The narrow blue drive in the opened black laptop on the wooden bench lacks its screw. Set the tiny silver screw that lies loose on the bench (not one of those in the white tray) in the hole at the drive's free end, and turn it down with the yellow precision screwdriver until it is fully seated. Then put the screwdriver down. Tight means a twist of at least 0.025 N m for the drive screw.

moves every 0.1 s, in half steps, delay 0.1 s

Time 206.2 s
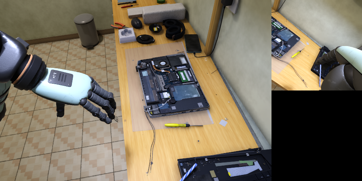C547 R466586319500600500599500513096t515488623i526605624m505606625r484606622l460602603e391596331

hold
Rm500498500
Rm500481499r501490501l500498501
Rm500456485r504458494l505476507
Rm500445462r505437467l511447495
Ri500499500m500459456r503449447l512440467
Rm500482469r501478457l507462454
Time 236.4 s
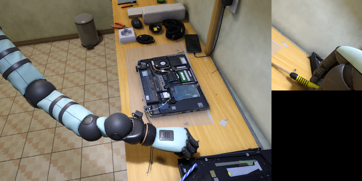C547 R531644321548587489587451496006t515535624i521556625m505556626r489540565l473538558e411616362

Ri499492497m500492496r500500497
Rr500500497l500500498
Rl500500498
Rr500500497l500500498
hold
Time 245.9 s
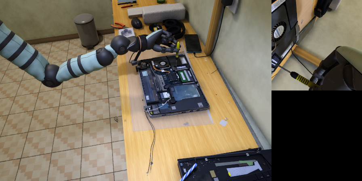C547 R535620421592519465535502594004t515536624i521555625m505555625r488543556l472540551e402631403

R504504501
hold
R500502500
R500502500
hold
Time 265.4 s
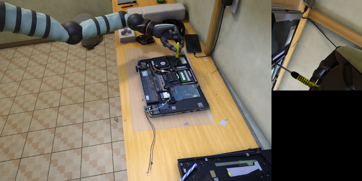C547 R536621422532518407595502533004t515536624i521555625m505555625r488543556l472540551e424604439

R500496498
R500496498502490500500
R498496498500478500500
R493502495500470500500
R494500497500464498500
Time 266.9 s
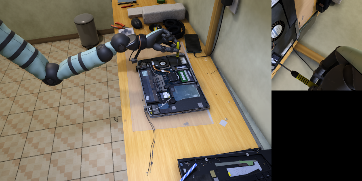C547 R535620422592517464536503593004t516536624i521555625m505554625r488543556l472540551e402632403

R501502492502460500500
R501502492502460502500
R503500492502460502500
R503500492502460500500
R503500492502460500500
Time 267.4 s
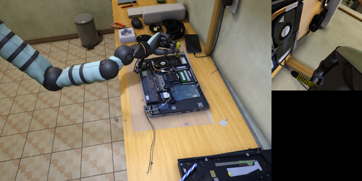C547 R535621421598518500500503600004t516536624i521555625m505554625r488543556l472540551e411626390

R503500492502460502500
R505500491502462502500
R505498493500464500500
R503498494500468500500
R503498496502480502500
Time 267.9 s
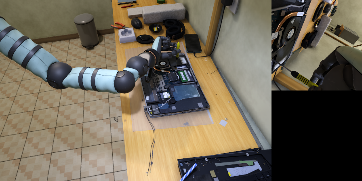C547 R535621420593517533466503594004t516536624i521555625m505554625r488543556l472540551e427609379

Rt503533484m500484491
R498500502500498502500
hold
hold
R502502498
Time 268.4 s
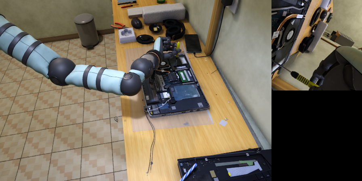C547 R535620420591518536463502593004t515536624i521555625m505554625r488543556l472540551e430606377

R501502496
R501502496
R498504498
R498504500
hold
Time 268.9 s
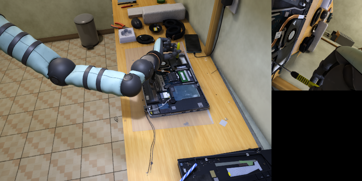C547 R535621420591518536463502593004t515536624i521555625m505554625r488543556l472540551e430606377

hold
R500506500
R500508502500502500500
R497508504500514500500
R495508505500526500500
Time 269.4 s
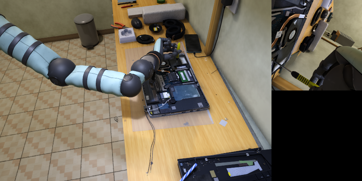C547 R535621420593518532467502594004t514536624i521555625m505554625r488543556l472540551e427609379

R493508507500534502500
R495508507500538502500
R495508507500538500500
R495508509500540500500
R497506508500540500500
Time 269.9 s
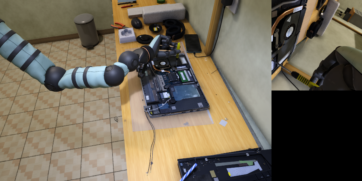C547 R535621420598518499500502600004t514536624i521555625m505554625r488543556l472540551e411626390

R497506508500540500500
R499506506500540500500
R499506508500540500500
R497506508500540502500
R499506508500540502500
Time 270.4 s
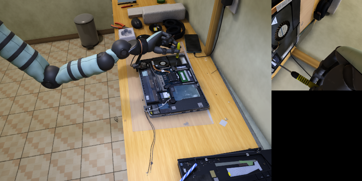C547 R535621421592518464536502593004t514536624i521555625m505555625r488543556l472540551e401632403

R499506506500540500500
R501506506498540500500
R501508506498542502500
R501508506500542502500
R501508506500540502500
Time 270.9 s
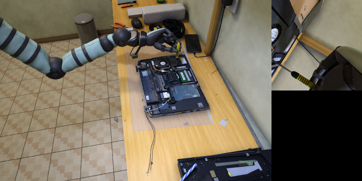C547 R535621421572518433567501574004t514536624i521555625m505555625r488543556l472540551e404629416

R501508506500540502500t506533484
R501508506500540502500
R501508506500540502500
R501508504500538502500
R502508502500536502500
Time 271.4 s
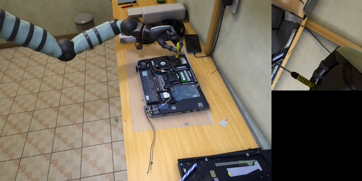C547 R536621422545518412589501546004t514536624i521555625m505555625r488543556l472540551e417615432

R500508502500530502500
R498506502500518502500
hold
hold
hold
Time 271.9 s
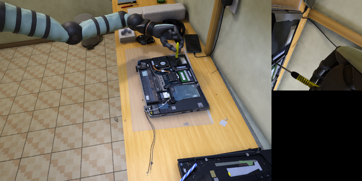C547 R536621422532518407595502532004t514536624i521555625m505555625r488543556l472540551e424604439

R500500498
R500496498500498502500
R500496498500488500500
R498496498500476500500
R493500493500470500500
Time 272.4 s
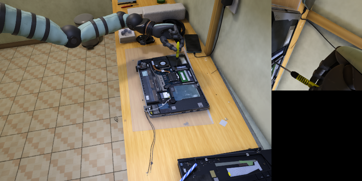C547 R536621422540518410591502541004t515536624i521555625m505554625r488543556l472540551e419611435

R493500495500466500500
R495500495500462500500
R495500495500460498500
R495500495500460498500
R497500495500462500500
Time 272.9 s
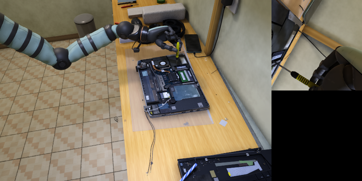C547 R535620421568518430571502570004t515536624i521555625m505554625r488543556l472540551e406627419

R499498494500462500500
R499500494500460498500
R497502493500460500500
R497502493500460500500
R501502492502460500500
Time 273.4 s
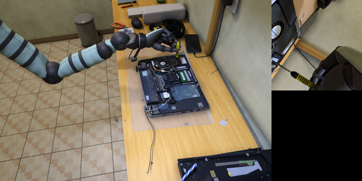C547 R535620421589518458542503591004t515536624i521555625m505554625r488543556l472540551e401632405

R501502492502460500500
R501500492502460500500
R503502492502460500500
R503500492502460500500
R503500492502460502500
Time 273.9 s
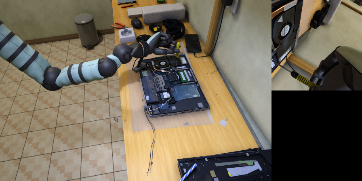C547 R535621421598517493506503600004t515536624i521555625m505554625r488543556l472540551e409627392

R503500492502460502500
R505498493500460500500
R505498493500462500500
R505498493502466502500
R505498495502470502500
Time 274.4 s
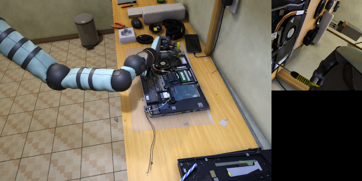C547 R535621420594518528471503596004t515536624i521555625m505554625r488543556l472540551e425613380

R503498496502480502500
hold
hold
hold
R502500502
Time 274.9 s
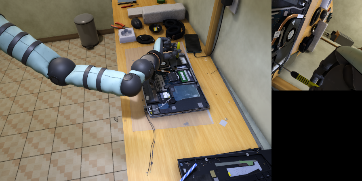C547 R535621420591518536463502593004t515536624i521555625m505554625r488543556l472540551e430605377

R500502502
R498504502
R498504500
hold
R500502498
hold
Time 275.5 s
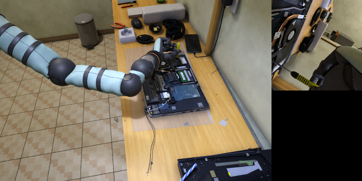C547 R535621420591518536463502593004t515536624i521555625m505554625r488543556l472540551e430606377

hold
R498506500
R498508500500502500500
R498508502498514500500
R497508504498526502500
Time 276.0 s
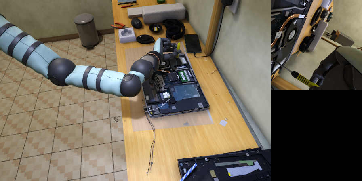C547 R535621420593518532467502594004t515536624i521555625m505554625r488543556l472540551e427609379

R493508509500532502500
R495508507500538500500
R495508507500540500500
R495508509500540500500
R497506508500540500500
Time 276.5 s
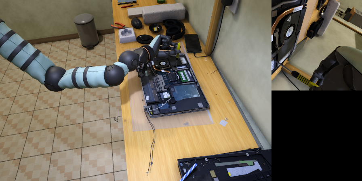C547 R535621421598518499500502600004t515536624i521555625m505554625r488543556l472540551e411626390

R497506508500540500500
R497506508500540500500
R497506508500540500500
R499506506500540500500
R499506506500540500500
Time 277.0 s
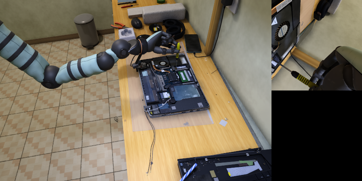C547 R535621421592518464536502593004t515536624i521555625m505554625r488543556l472540551e401632403

R499506508500540502500
R501508508500540502500
R501508506500540500500
R501508506500540502500
R501508506498540502500
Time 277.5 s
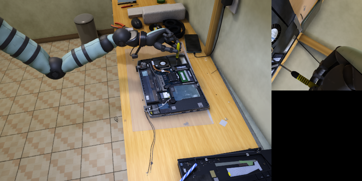C547 R535621421573518434567501574004t515536624i521555625m505554625r488543556l472540551e404629416

R503508507498542502500
R501508506500542502500
R501508506500540502500
R501508504500538502500
R502508502500534502500
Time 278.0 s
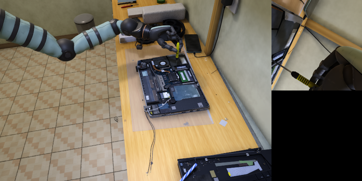C547 R536621422544518412589501545004t514536624i521555625m505554625r488543556l472540551e417615432

R500508502500530502500
R498506502500518502500
R496506499
hold
hold
